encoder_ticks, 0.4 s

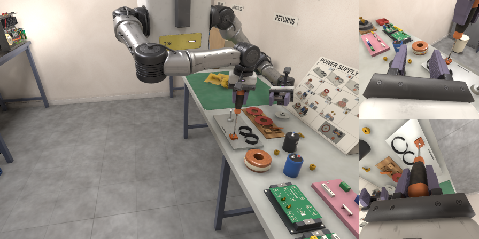R joints 79 5 -87 93 -100 91 120, 453 91 1046, 0 1 -100, -54 -84 -1, 29. L joints -2 48 -12 110 -49 30 -97, 476 271 1016, 61 -79 -1, -78 -60 -21, 46. Torso joints 502. Base. Camera 1089 -418 1429, -79 32 -52, 38 93 0
2951,2104,1053,3106,906,3089,3414,29,2021,2596,1916,3294,1494,2394,949,46,502,0,0,2048

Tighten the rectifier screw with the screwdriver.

2975,2104,1026,3099,937,3062,2783,0,2021,2596,1916,3294,1494,2394,949,46,502,0,0,2048
